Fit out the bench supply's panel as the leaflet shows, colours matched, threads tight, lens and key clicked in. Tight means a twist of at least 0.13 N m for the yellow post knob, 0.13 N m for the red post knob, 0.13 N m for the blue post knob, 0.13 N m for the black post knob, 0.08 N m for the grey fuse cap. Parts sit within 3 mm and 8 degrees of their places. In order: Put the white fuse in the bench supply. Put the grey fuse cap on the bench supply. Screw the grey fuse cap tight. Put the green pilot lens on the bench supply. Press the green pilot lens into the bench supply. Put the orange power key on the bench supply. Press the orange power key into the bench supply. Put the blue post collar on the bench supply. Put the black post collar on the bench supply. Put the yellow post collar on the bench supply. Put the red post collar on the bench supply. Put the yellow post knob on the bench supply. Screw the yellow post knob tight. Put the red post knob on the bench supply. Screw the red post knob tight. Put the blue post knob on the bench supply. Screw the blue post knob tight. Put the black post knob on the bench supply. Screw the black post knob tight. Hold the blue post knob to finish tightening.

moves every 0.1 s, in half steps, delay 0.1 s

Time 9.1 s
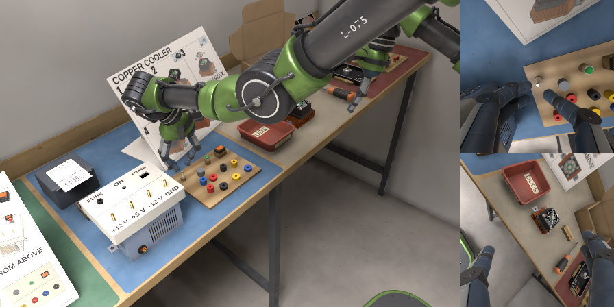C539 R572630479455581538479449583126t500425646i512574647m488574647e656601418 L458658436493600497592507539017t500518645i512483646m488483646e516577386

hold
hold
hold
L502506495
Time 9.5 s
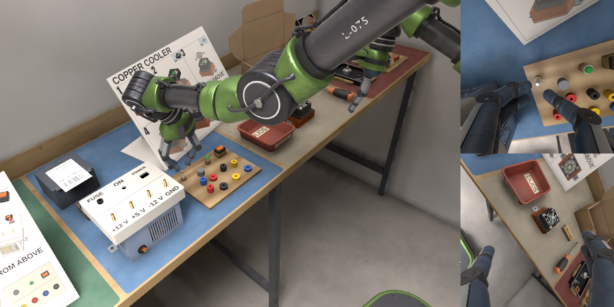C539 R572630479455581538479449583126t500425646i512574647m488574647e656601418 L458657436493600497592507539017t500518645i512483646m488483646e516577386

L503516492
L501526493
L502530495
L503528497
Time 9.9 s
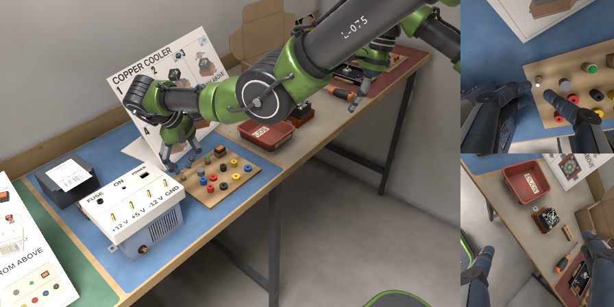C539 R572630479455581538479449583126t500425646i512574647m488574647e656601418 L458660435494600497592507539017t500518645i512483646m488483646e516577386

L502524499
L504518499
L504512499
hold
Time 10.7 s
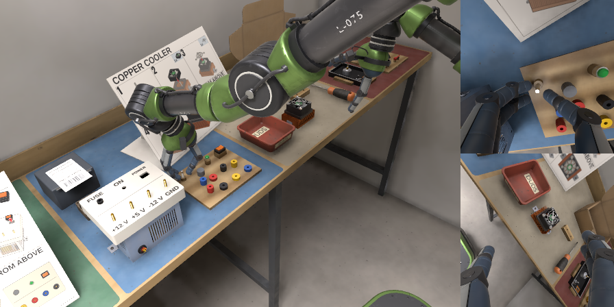C539 R572630479455581538479449583126t500425646i512574647m488574647e656601418 L458665435493600497592507539017t500518645i512483646m488483646e513574387

Lt500496500i500504500m500504500
Li500505500m500505500
Lt500495500
Lt500495500i500505500m500505500
Lt500495500i500505500m500505500
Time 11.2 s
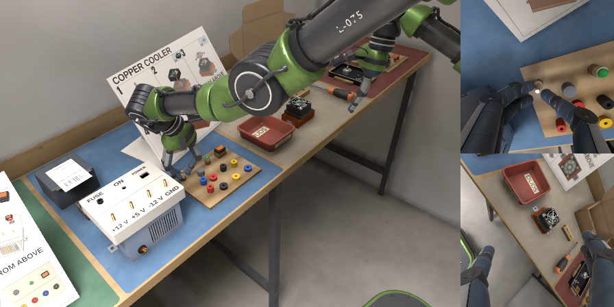C539 R572630479455581538479449583126t500425646i512574647m488574647e656601418 L458665435493600497592507539007t500513645i512488647m488488647e513574387

Lt500495500i500505500m500505500
Lt500495500i500505500m500505500
Lt500499500i500501500m500501500
Lt500497498i500503498m500502499
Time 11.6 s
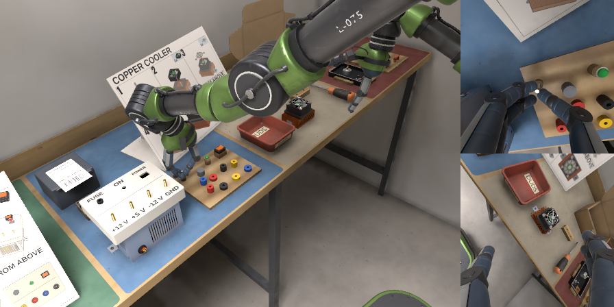C539 R572630479455581538479449583126t500425646i512574647m488574647e656601418 L458665435493600497592507539000t500508646i512492647m488493647e513574387

Lt500496497i500505497m500502498
hold
L504488499t500496498i500506498m500503499
L504476499500498500500t500496499
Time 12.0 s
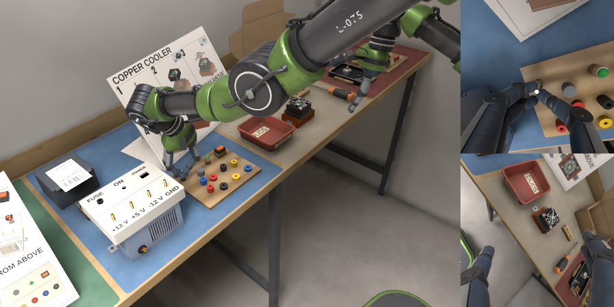C539 R572630479455581538479449583126t500425646i512574647m488574647e656601418 L458665435493600497592507539000t500507644i512492646m488495645e513574387

L504458499500492500500
L502438499500484500500
L500416496500472500500
L494396490500464500500
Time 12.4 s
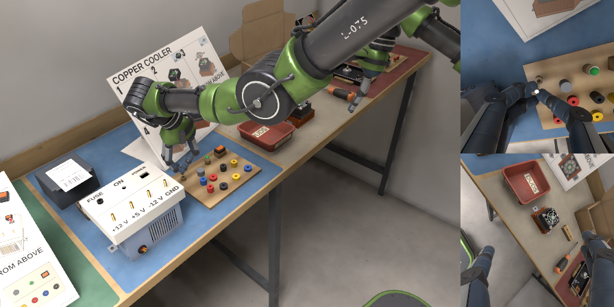C539 R572630479455581538479449583126t500425646i512574647m488574647e656601418 L458657435494600497589507545000t500507645i512492647m488496645e517578384

L484384476500458500500
L471380460500456500500
L451400438500456500500
L432428417500454500500
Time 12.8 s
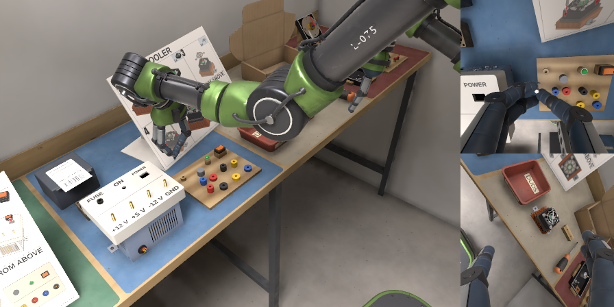C539 R572630479455581538479449583126t500425646i512574647m488574647e656601418 L455642432494600496578507562000t500507645i512492647m488496645e520582381

L417458402499454498500
L409478392500454500500
L406490389500456500500
L408496388500456500500
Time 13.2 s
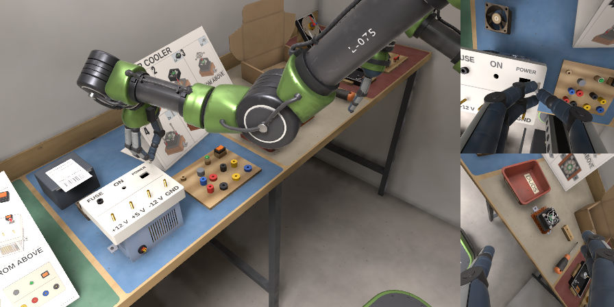C539 R572630479455581538479449583126t500425646i512574647m488574647e656601418 L440635415496600495558507581000t500507645i512492647m488496645e513580373

L412496393498456501500
L418498399498456501500
L429498414499456503500
L441498429501456502500
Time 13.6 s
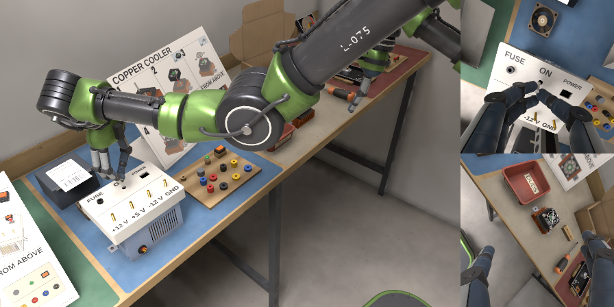C539 R572630479455581538479449583126t500425646i512574647m488574647e656601418 L426635399498600493538507592000t500507645i512492647m488496645e505575367

L459498447501460502500
L472498464501468502500
L488500481498478501500
L496500491
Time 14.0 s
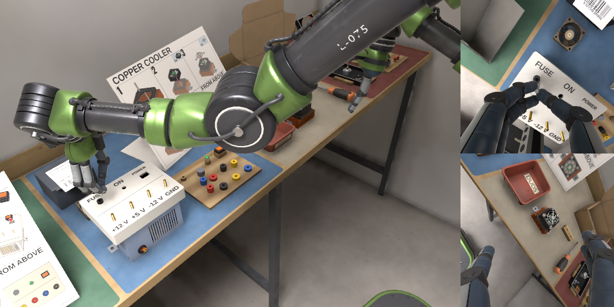C539 R572630479455581538479449583126t500425646i512574647m488574647e656601418 L421635392499600494521507598000t500507645i512492647m488496645e503573364

hold
hold
hold
L504498500497500503500
L503502503493500505500
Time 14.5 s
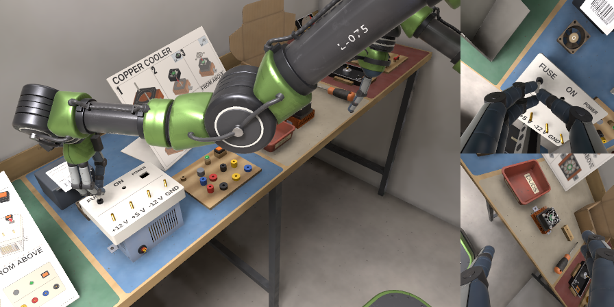C539 R572630479455581538479449583126t500425646i512574647m488574647e656601418 L420635392499600492517508598000t500507645i512492647m488496645e503573363

L504504505491500506500
L503504503493500505500
L503504501
L504504499
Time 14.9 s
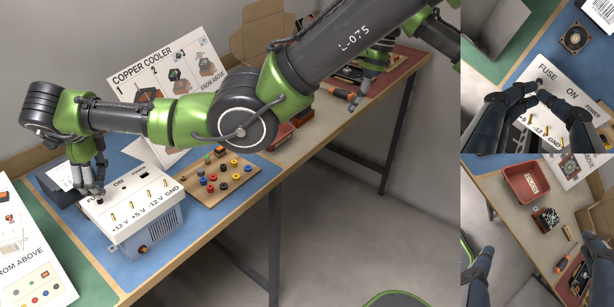C539 R572630479455581538479449583126t500425646i512574647m488574647e656601418 L420636392497599489517512598000t500507645i512492647m488496645e504574364

L504506499
L504506499
hold
L503502501
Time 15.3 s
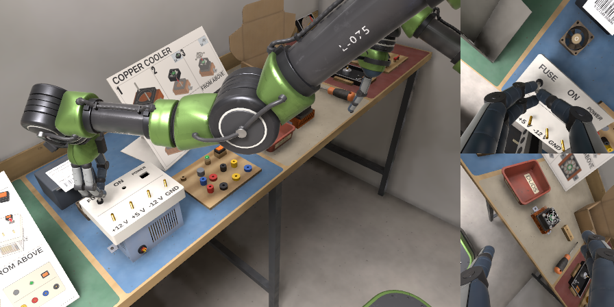C539 R572630479455581538479449583126t500425646i512574647m488574647e656601418 L420637392496599489517512598000t500507645i512492647m488496645e504574364

hold
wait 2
L504498499
L504502499
L504506499
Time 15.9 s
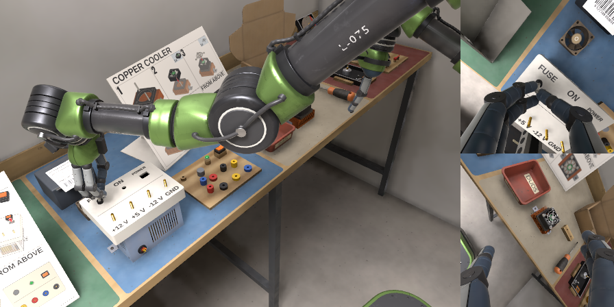C539 R572630479455581538479449583126t500425646i512574647m488574647e656601418 L420638392496599489517512598000t500507645i512492647m488496645e504574364

L504510499
L504512499
L502512499
L504512499
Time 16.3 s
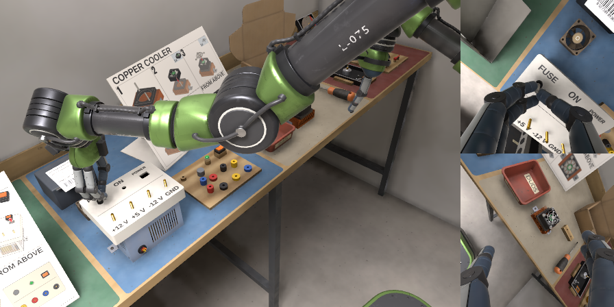C539 R572630479455581538479449583126t500425646i512574647m488574647e656601418 L420639392496599489517512598000t500507645i512492647m488496645e504574364

hold
hold
Lt500497499i500507497
hold
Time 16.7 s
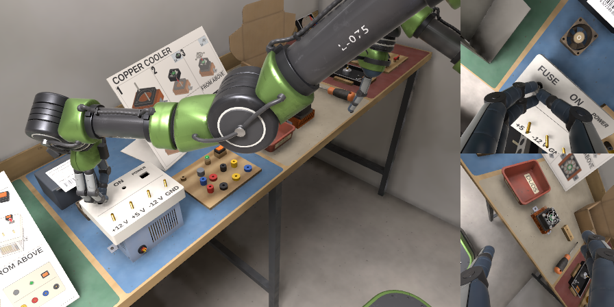C539 R572630479455581538479449583126t500425646i512574647m488574647e656601418 L420641392496599489517512598000t500507645i512492647m488496645e504574364

L503498501
hold
hold
Lt500498499i500505498
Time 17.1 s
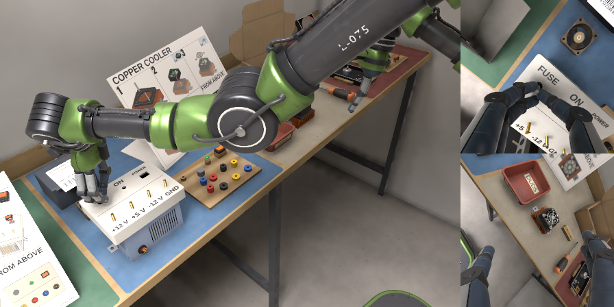C539 R572630479455581538479449583126t500425646i512574647m488574647e656601418 L420641392496599489517512598000t500508645i512492646m488496645e504574364

Lt500499500i500502500
Lt500501500i500499500m500499500
Lt500502500i500498500m500497500
Lt500503499i500497499m500496500
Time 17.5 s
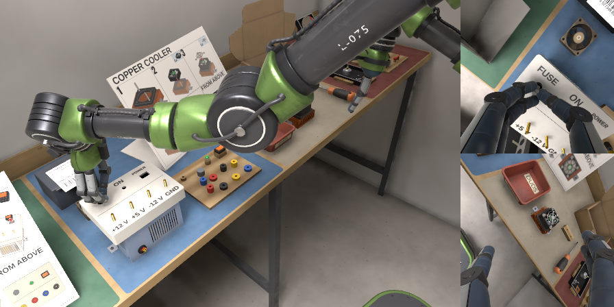C539 R572630479455581538479449583126t500425646i512574647m488574647e656601418 L420641392496599489517512598000t500509645i512491647m488496645e504574365

Lt500504500i500496500m500495501
Lt500512500i500488500m500486501
Lt500513501i500488500m500485501
Li500491500
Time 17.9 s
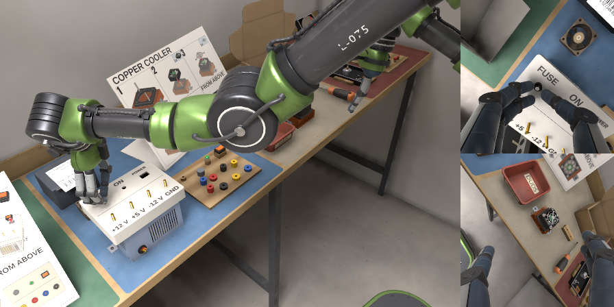C539 R572630479455581538479449583126t500425646i512574647m488574647e656601418 L420641392496599489517512598019t500519645i512482647m488485646e504574365

hold
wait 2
L504496499m500499500
L504492499
L504484499
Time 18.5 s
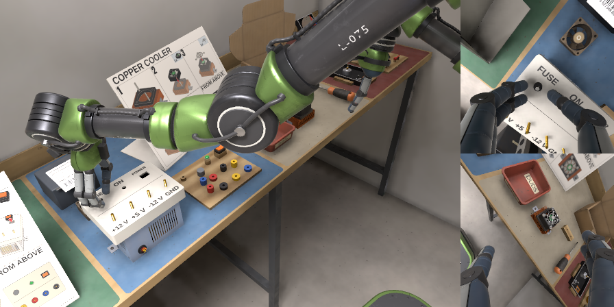C539 R572630479455581538479449583126t500425646i512574647m488574647e656601418 L420641392496599489517512598029t500524646i512478647m488478646e504574364

L504468499
L505454502
L522460517500498500500
L541474537502494499500
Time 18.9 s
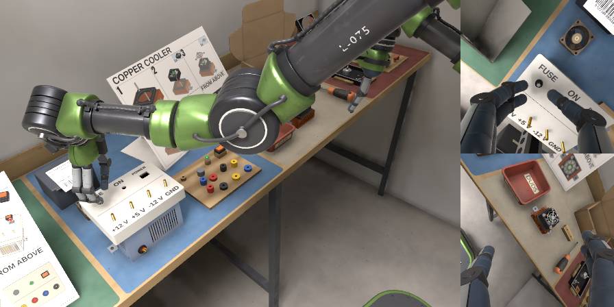C539 R572630479455581538479449583126t500425646i512574647m488574647e656601418 L421636393496599489517512598029t500524646i512478647m488478646e505575364

L563490561502490499500
L581498577504486499500
L592504588504484499500
L596506593504484499500
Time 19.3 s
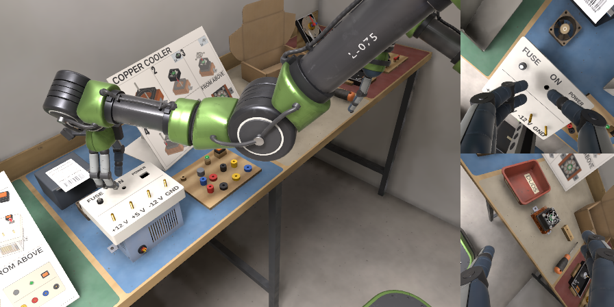C539 R572630479455581538479449583126t500425646i512574647m488574647e656601418 L431635403497599490510510599029t500524646i512478647m488478646e514582367

L599512596504484499500
L599514596504484499500
L599522596504484499500
L598526594504484499500
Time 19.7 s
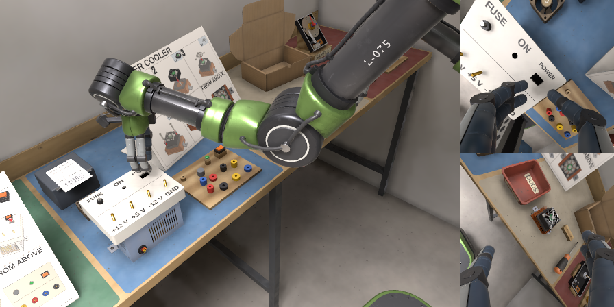C539 R572630479455581538479449583126t500425646i512574647m488574647e656601418 L444637416499600491503509600029t500524646i512478647m488478646e523587370

L597536592504484500500
L595544591504484500500
L588558585506484500500
L581570577506484500500
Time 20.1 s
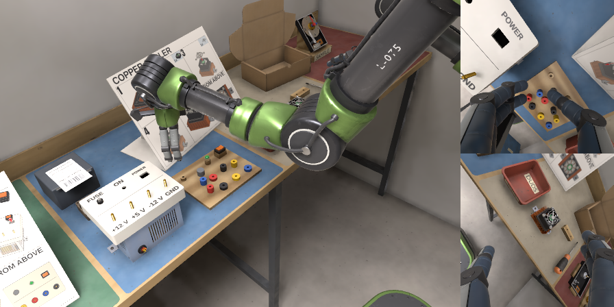C539 R572630479455581538479449583126t500425646i512574647m488574647e656601418 L461644433500600493493507600029t500524646i512478647m488478646e535592373

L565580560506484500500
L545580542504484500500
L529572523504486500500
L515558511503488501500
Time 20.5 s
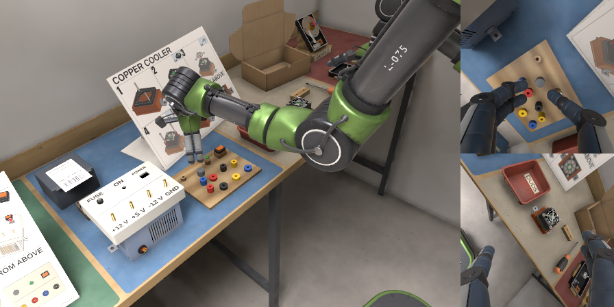C539 R572630479455581538479449583126t500425646i512574647m488574647e656601418 L469655441501600495485505599029t500524646i512478647m488478646e540594374

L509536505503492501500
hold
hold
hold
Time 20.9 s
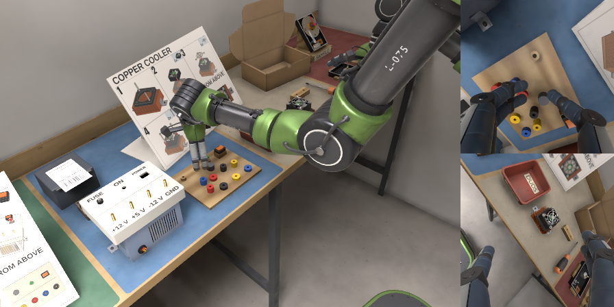C539 R572630479455581538479449583126t500425646i512574647m488574647e656601418 L470661442501600496481504598029t500524646i512478647m488478646e541594374

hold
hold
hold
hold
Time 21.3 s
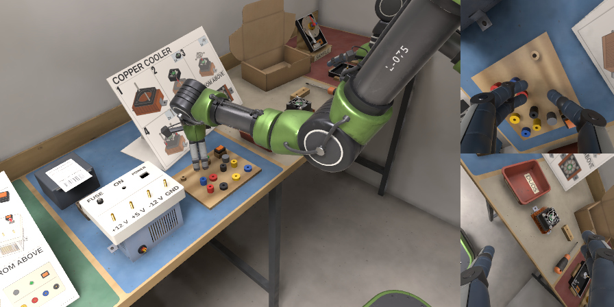C539 R572630479455581538479449583126t500425646i512574647m488574647e656601418 L470662442501600496481504598029t500524646i512478647m488478646e541594374

hold
L511492506500508500500
L523486514500518500500
L542486530500530500500
L560488543500540500500
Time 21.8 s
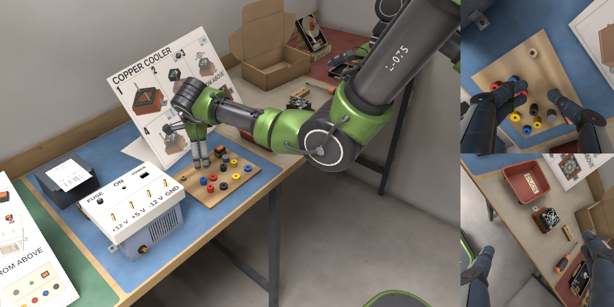C539 R572630479455581538479449583126t500425646i512574647m488574647e656601418 L471660443500600496486504599029t500524646i512478647m488478646e541594374

L574494554500546500500
L577500557500546500500
L568506550500542500500
L554512539500536500500
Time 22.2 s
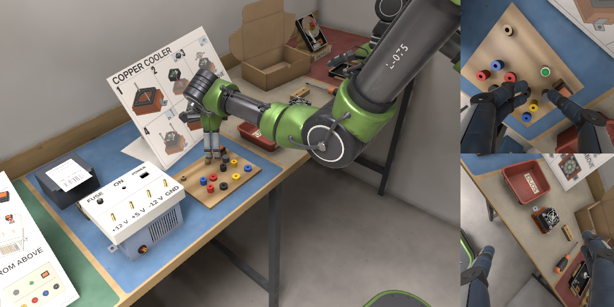C539 R572630479455581538479449583126t500425646i512574647m488574647e656601418 L482660451499600496510504599029t500524646i512478647m488478646e543594376

L533510523
L517506510502512499500
hold
hold
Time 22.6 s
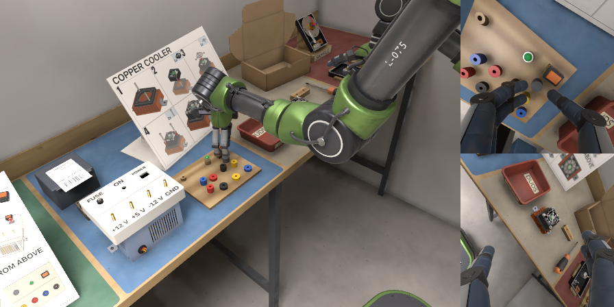C539 R572630479455581538479449583126t500425646i512574647m488574647e656601418 L487662455499600497522504597029t500524646i512478647m488478646e544594378

hold
L501508497
L501516497
L502526499
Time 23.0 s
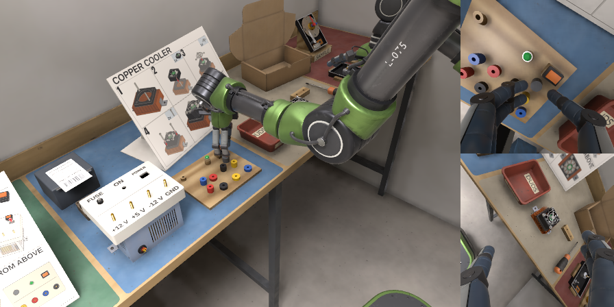C539 R572630479455581538479449583126t500425646i512574647m488574647e656601418 L487663455499600497522503597029t500524646i512478647m488478646e544594378

L502528499
L502528499500500500500
L502524499
L502518499
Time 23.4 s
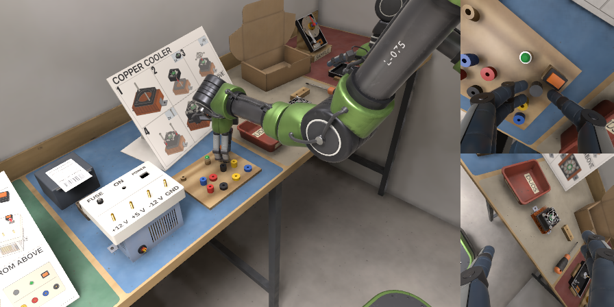C539 R572630479455581538479449583126t500425646i512574647m488574647e656601418 L487667455499600497522504597029t500523646i512478647m488478646e543593379

L502512499
hold
L500506500
Lt500502500
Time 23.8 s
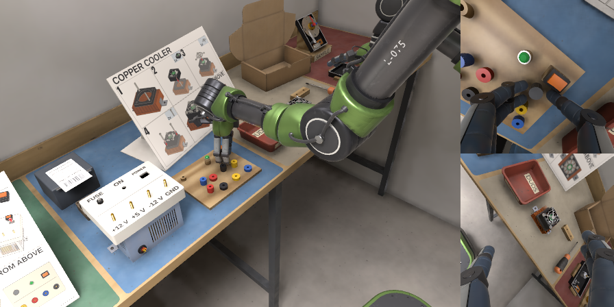C539 R572630479455581538479449583126t500425646i512574647m488574647e656601418 L488669455499600497523503597027t500522645i512478647m488478646e543593379

hold
Lt500503501
Lt500504501
Lt500499501i500504500m500504500
Lt500497501i500505500
Li500505500m500504500
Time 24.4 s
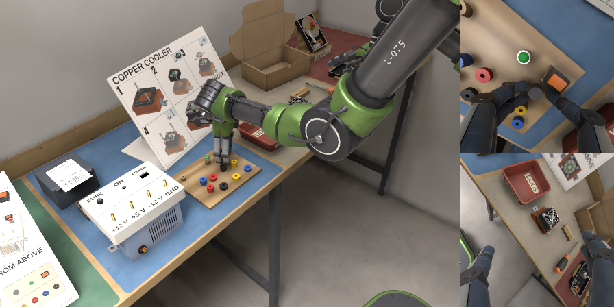C539 R572630479455581538479449583126t500425646i512574647m488574647e656601418 L488669455499600497523503597023t500520645i512480647m488480646e543593379

Lt500496500i500505500m500504500
Lt500495500i500505500m500504500
Lt500495500i500505500m500504500
L501498497t500498500i500502500m500504500
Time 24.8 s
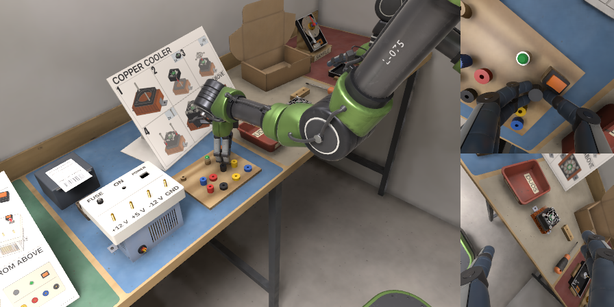C539 R572630479455581538479449583126t500425646i512574647m488574647e656601418 L487669455499600497522503597015t500516646i512485647m488484646e543593379

Lt500501499i500500499m500505500
Lt500496498i500504498m500502499
Lt500490496i500508497m500504498
Lt500487495i500510497m500506497
